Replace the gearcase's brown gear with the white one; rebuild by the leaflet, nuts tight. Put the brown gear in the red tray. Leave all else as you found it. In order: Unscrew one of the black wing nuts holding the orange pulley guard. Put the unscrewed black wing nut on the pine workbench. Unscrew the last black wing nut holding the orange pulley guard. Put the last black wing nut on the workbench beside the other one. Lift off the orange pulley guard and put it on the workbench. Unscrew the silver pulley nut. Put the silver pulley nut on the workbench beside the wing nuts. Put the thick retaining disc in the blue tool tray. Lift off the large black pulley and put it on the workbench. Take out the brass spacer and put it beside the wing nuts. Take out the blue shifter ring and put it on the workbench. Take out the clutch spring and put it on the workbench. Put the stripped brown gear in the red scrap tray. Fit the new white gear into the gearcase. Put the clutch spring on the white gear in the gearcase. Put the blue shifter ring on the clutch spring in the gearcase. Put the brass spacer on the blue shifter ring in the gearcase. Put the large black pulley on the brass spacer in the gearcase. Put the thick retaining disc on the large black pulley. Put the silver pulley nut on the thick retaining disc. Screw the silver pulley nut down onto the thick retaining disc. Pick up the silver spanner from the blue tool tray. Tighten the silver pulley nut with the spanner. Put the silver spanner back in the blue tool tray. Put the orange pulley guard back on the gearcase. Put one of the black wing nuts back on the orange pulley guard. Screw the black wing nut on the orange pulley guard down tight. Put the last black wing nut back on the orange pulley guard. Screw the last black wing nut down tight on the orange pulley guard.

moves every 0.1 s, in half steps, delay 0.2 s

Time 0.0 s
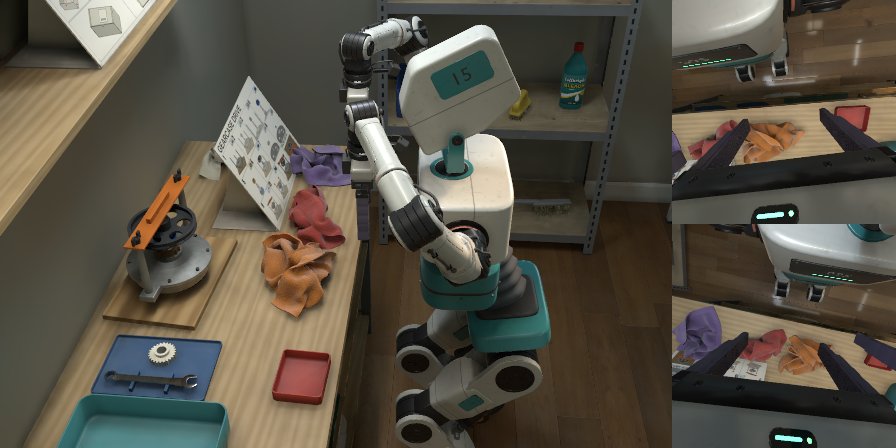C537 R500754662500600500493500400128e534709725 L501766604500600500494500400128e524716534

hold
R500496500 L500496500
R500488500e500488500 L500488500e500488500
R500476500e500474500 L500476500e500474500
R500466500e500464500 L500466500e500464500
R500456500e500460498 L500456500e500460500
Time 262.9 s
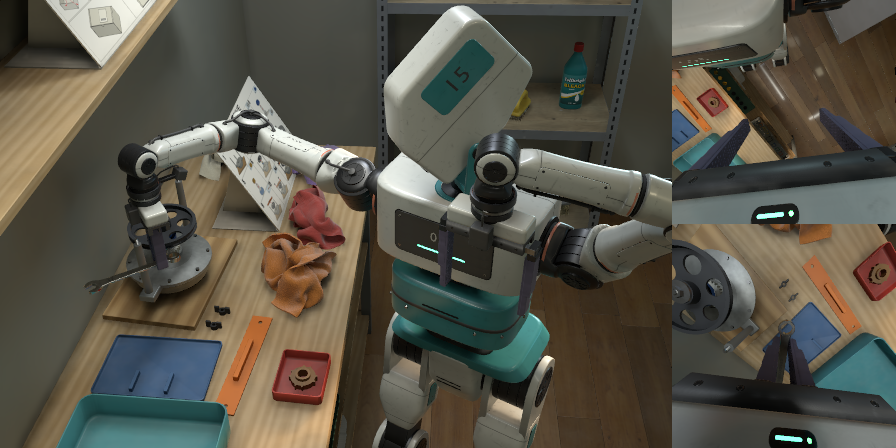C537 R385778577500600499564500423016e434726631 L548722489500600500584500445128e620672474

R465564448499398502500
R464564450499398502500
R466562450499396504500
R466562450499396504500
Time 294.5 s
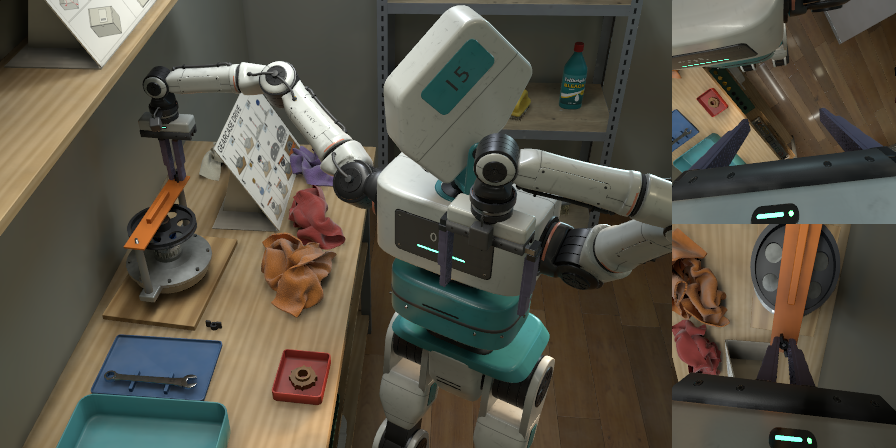C537 R384772662500600500408500539016e456699644 L548722489500600500584500445128e620672474

R500502500500576500500
R500500500500488500500
hold
hold
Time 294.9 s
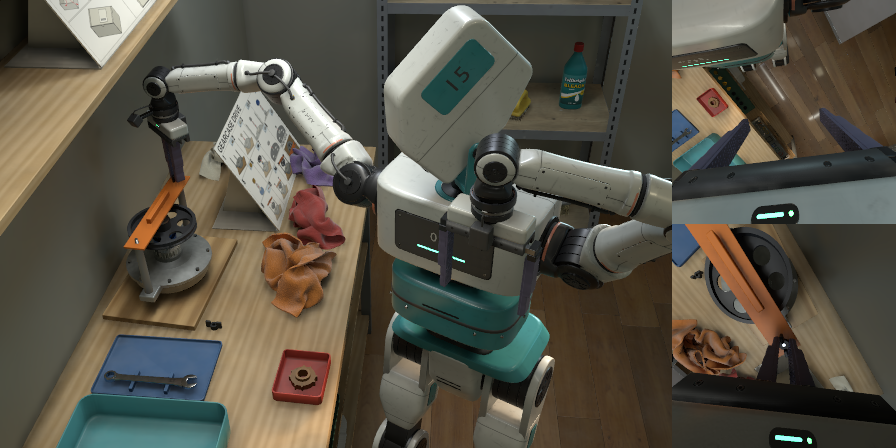C537 R384772662500600500441500580016e456698644 L548722489500600500584500445128e620672474

hold
hold
R500500500500494500531
hold
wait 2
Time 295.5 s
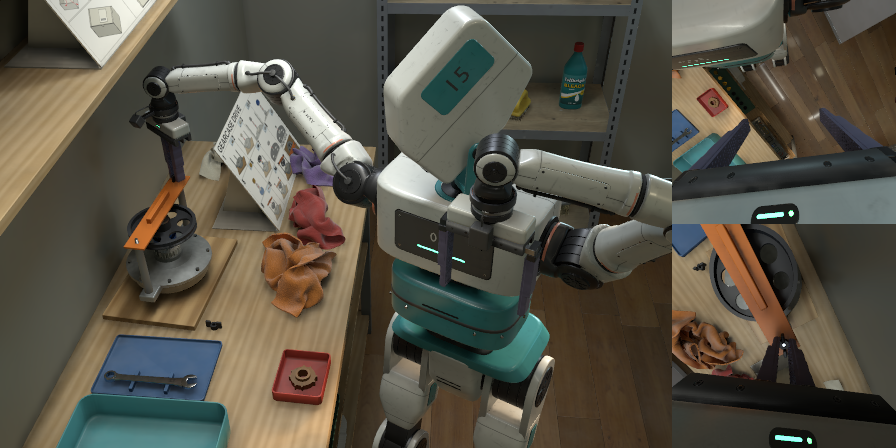C537 R384772662500600500432500573016e456698644 L548722489500600500584500445128e620672474

hold
hold
R500496500
R500478500
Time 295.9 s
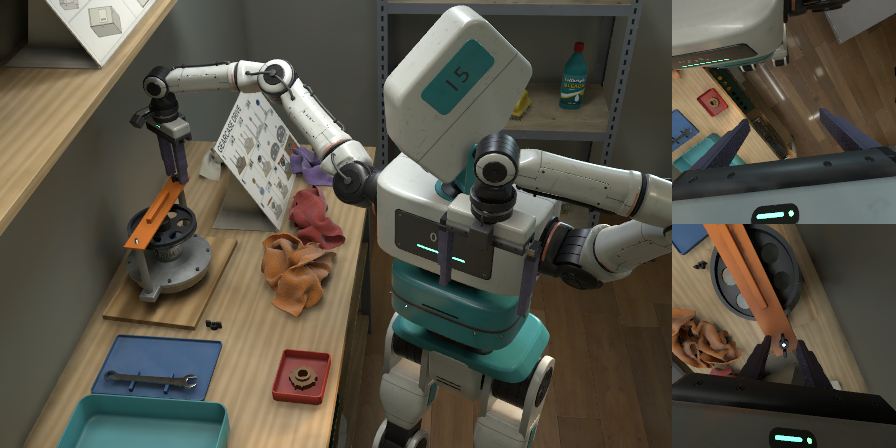C537 R384772662500600500430500572047e456698644 L548722489500600500584500445128e620672474

R501454498500498500485
R504440489500490500500
R508438475500480500500
R515460456501464498500e522468493
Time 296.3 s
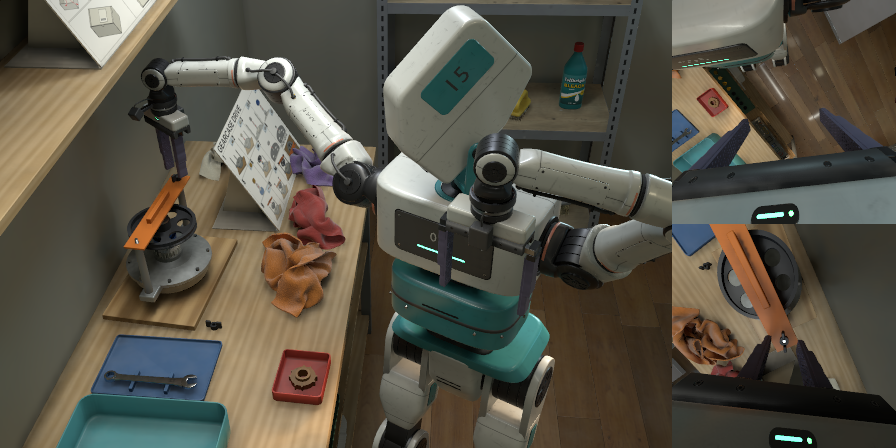C537 R384764661500600500428500569047e457695643 L548721489500600500584500445128e620672474

R521486439501450498500
R526514424500438500500
R529534415498430499500
R531542409498426499500
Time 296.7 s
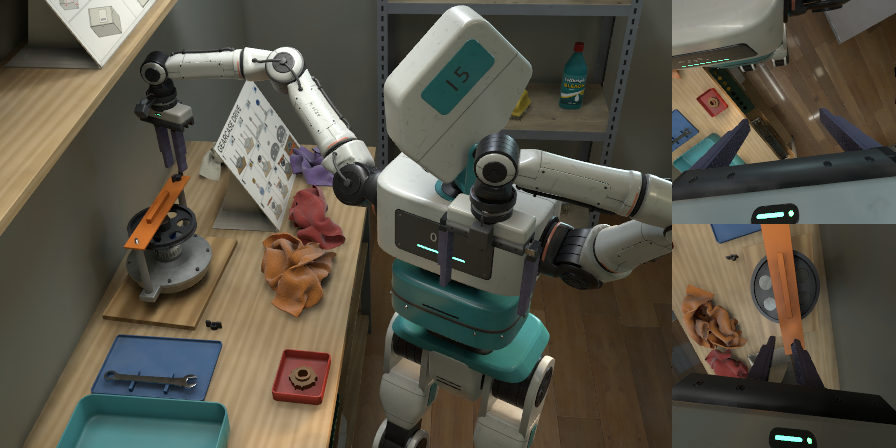C537 R388760649500600501408499539032e463690643 L548722489500600500584500445128e619672474

R530544407498426499500
R529544408498428499500
R530548413498428499500
R528554417499430497500
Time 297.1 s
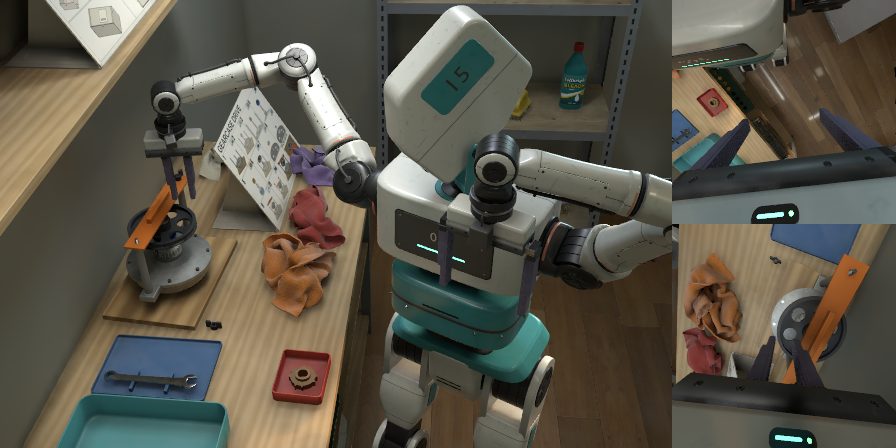C537 R395769628500600501401500483032e467691647 L548722489500600500584500445128e619672474

R528558419499434497500
R525562426498442499500
R522566436498448499500
R520574441500452500500
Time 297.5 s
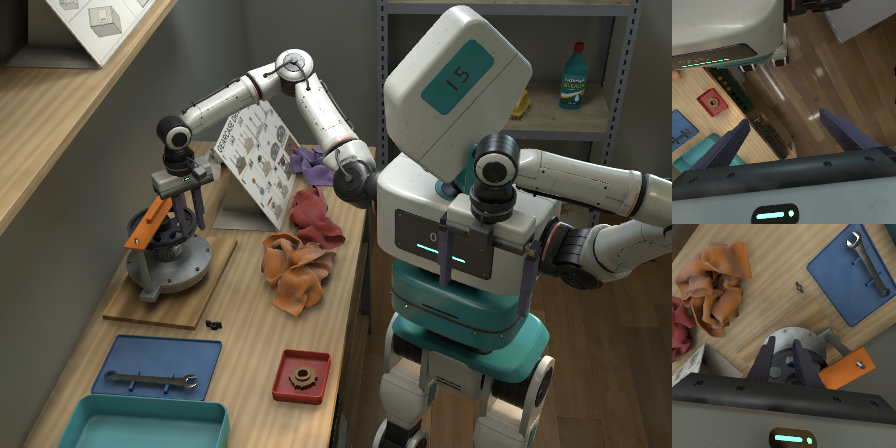C537 R401782611500600501422500437032e464696648 L548722489500600500584500445128e620672474

R519584443500454500500
R519588445498454499500
R519586445498454499500
R518584447500456500500
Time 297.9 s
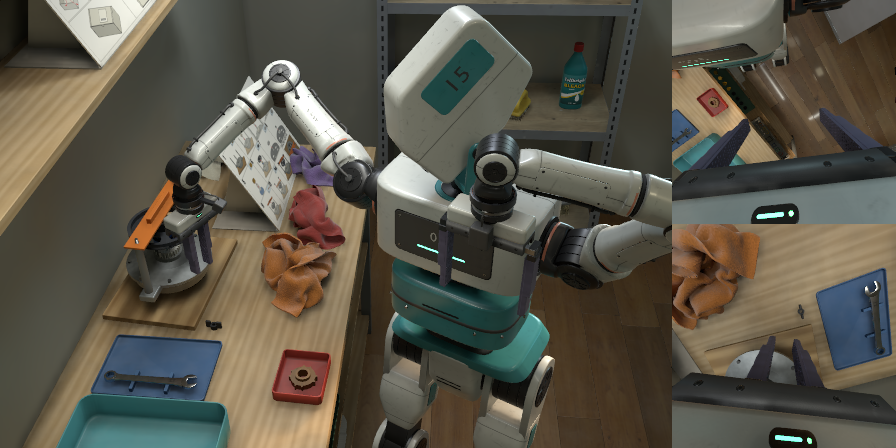C537 R405800598500600500450500413032e455702645 L548722489500600500584500445128e620672474

R517578449500460500500
R514560460499468502500
R509540473499478502500
R505520487
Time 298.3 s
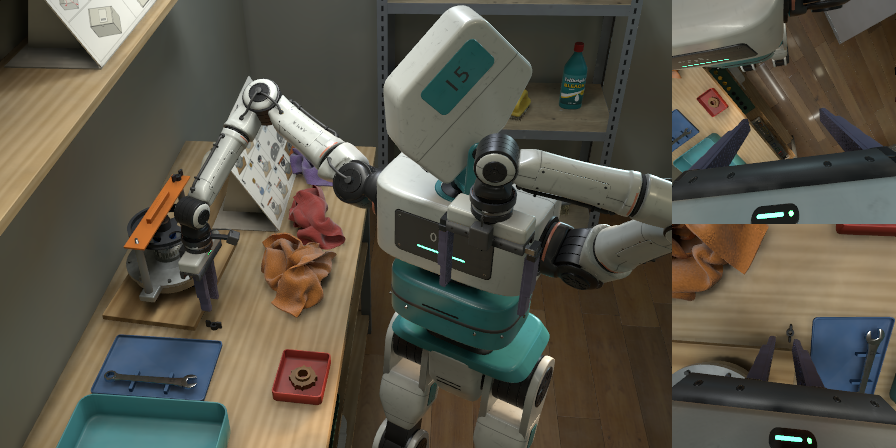C537 R409817587500600501478501402032e445710640 L548722489500600500584500445128e620672474

R501506496500498500500
hold
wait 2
R497514501498502499500
R496530501498504499500
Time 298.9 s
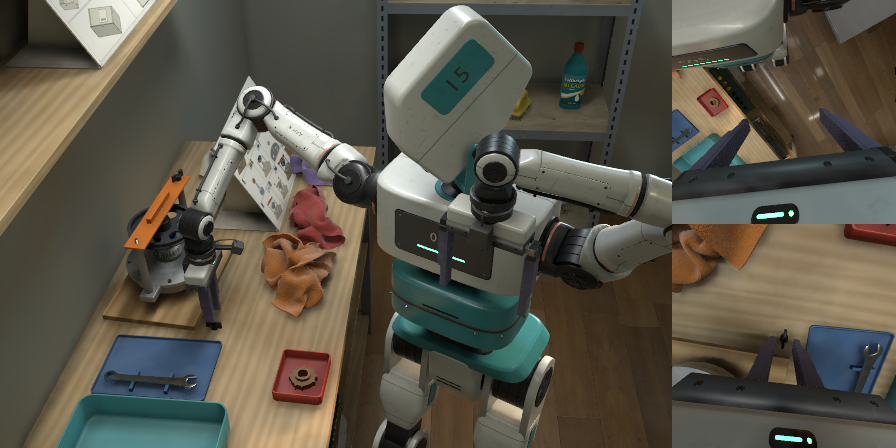C537 R409819586500600501483500402032e444712639 L548722489500600500584500445128e620672474

R497538501500504500500
R498538499
R500532500500502500500
R500522500
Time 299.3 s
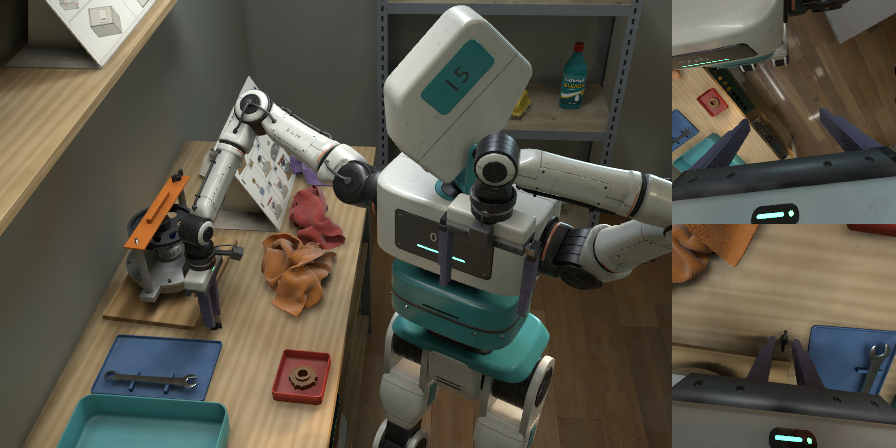C537 R409826586500600500480500402032e441715637 L548722489500600500584500445128e620672474

R500510500
hold
R500500500
R500500500500500500481
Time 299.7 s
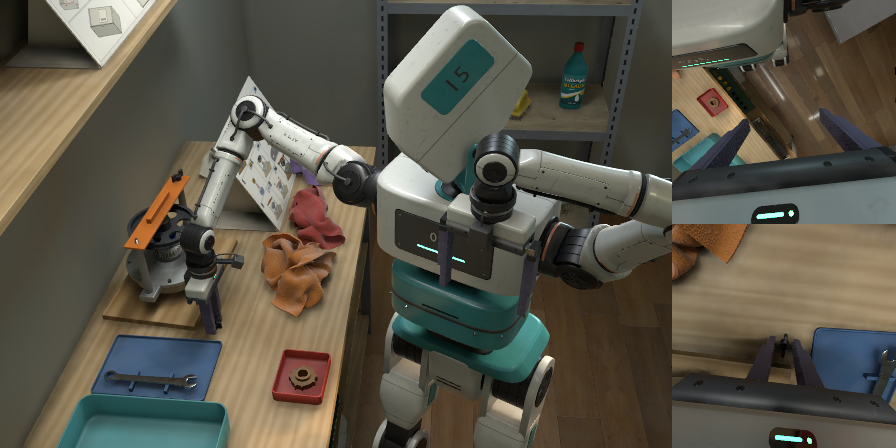C537 R409830586500600500480500402032e440716636 L548722489500600500584500445128e620672474

hold
hold
hold
hold
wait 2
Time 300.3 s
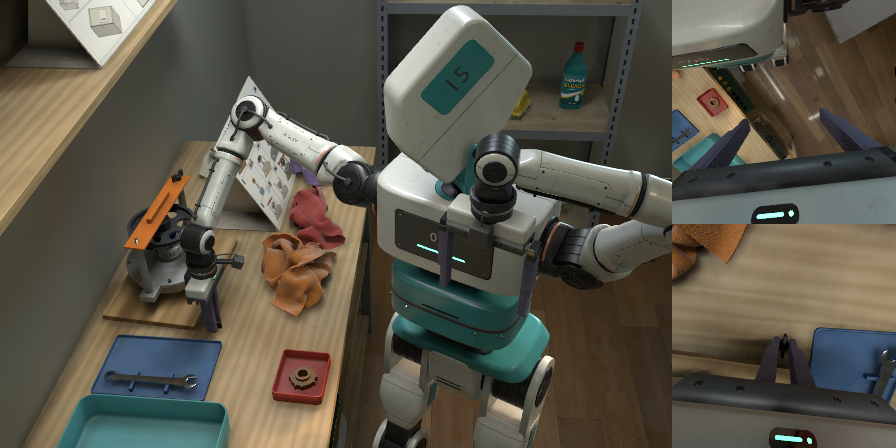C537 R409830586500600500480500402017e440716636 L548722489500600500584500445128e620672474

R500500500500500500495
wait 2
R500478500500498500500
R497454501500496500500
R497434501500490500500
R495422502500484500500
R490416503500472500500
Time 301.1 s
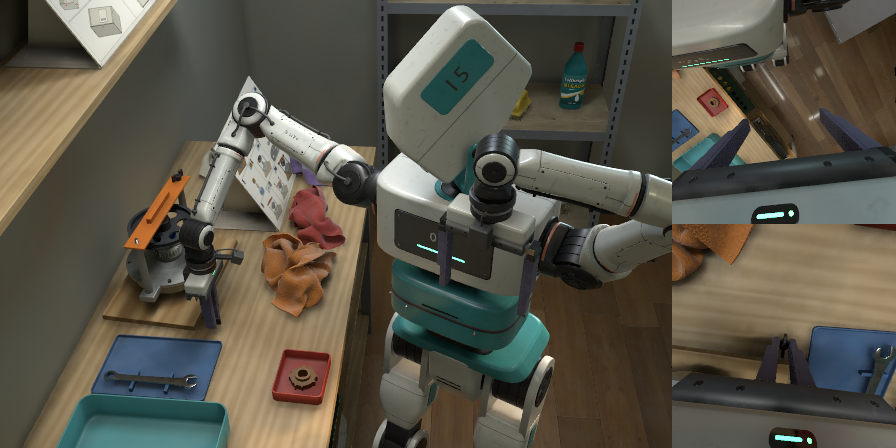C537 R408823586500600500482500402017e443712639 L548722489500600500584500445128e620672474

R485420506500458500500
R476426509500434500500
R468432512501412498500
R466434514501400498500
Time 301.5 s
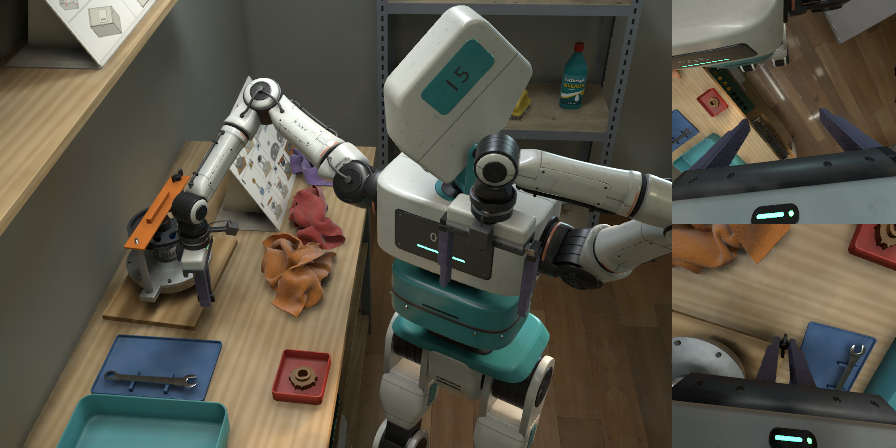C537 R406805587499600500509500400017e449707642 L548722489500600500584500445128e620672474

R466434514502398501500
R466434514501398503500
R466434514500398500500e495518502
R466434514500400500500
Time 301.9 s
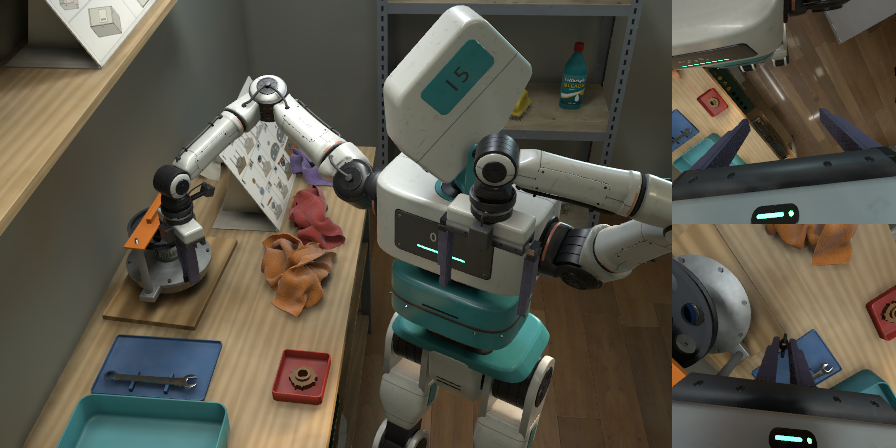C537 R398790590500600500575500433017e450708643 L548722489500600500584500445128e620672474

R464438513502400501500
R465444516502398501500
R466452514500398500500
R466464514499398502500
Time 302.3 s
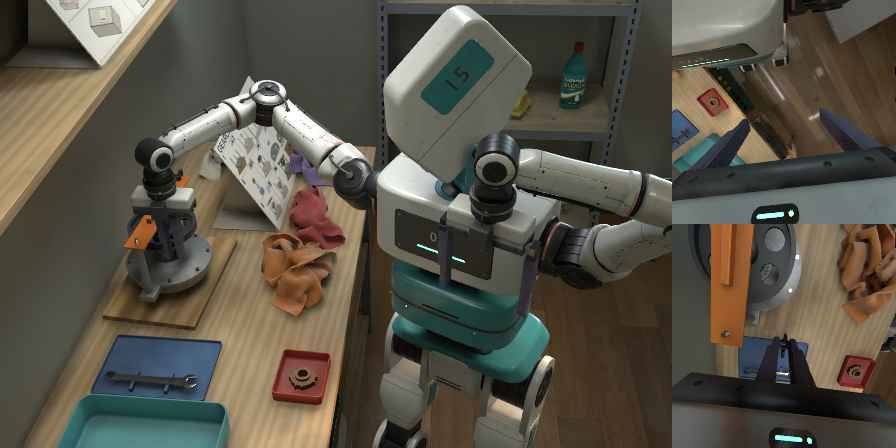C537 R391775593500600500600500504017e446712642 L548721489500600500584500445128e620672474

R464476513501400503500
R464482513501400503500
R466484514500398500500
R468484514500402500500
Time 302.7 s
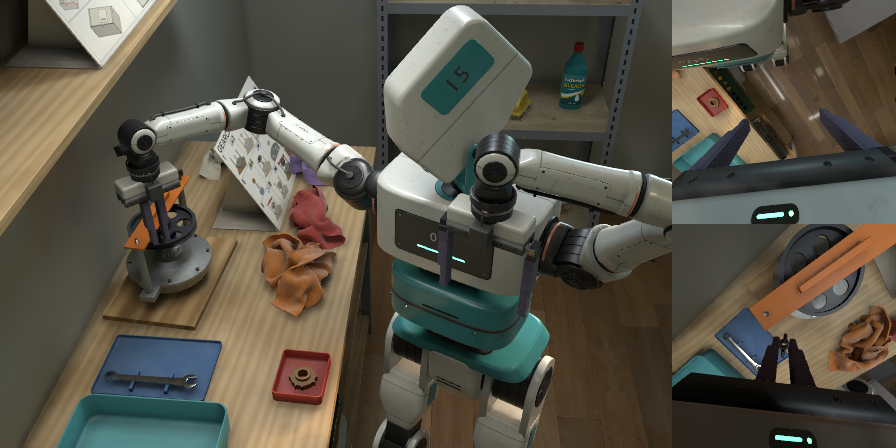C537 R383768596500600500569500573017e442716639 L548721489500600500584500445128e620672474

R468486512501410503500
R476488509501428503500
R484492505500450500500
R490496503500474500500
